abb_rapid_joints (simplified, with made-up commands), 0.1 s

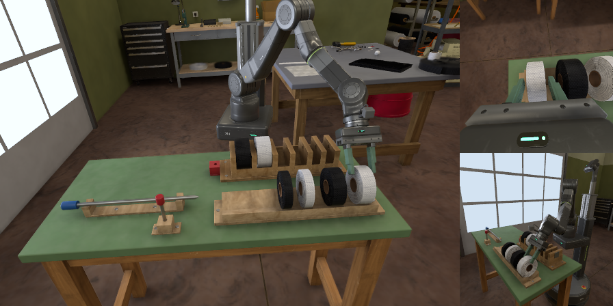R joints -46 52 69 -37 32 58, 653 436 122, 58 15 -80, 25 -97 1, 49. Torso joints 409. Base. Camera 1356 231 580, -83 -21 -51, -21 98 -5
MoveAbsJ [-46.0,51.6,69.3,-37.0,31.8,58.5], v10, fine, tool0;
g_MoveTo 48.9;
Set_torso [409.4];
Set_base [0.0,0.0,0.0];

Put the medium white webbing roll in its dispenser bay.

MoveAbsJ [-45.8,52.1,69.2,-37.4,31.4,58.8], v50, fine, tool0;
Set_base [-0.1,0.2,0.0];
